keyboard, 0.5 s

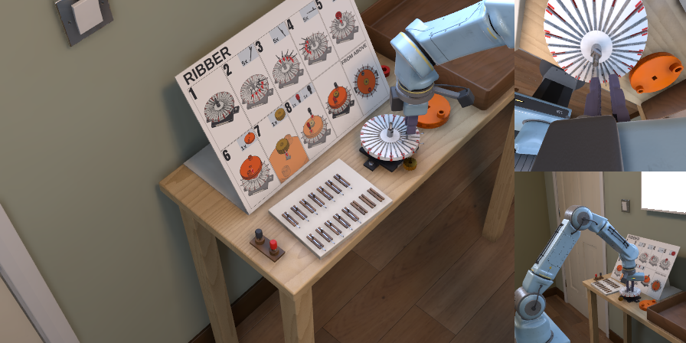R 206 1057 977, 0 100 0, -3 0 100, 12. Camera 1887, -6 77 64, 100 8 0

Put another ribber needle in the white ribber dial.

> a66 r15 s82 e24
